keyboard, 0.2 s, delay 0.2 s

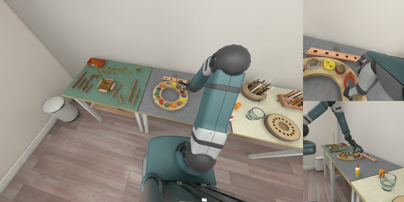R 274 708 579, -28 93 23, 63 0 78, 31, tips 16 15 107, 16 79 108, 6 44 74. Base. Camera 773, 0 85 53, 100 0 0

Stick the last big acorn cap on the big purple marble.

> a8 f3 w44 i1 j1 x2 thumb 1 1 0
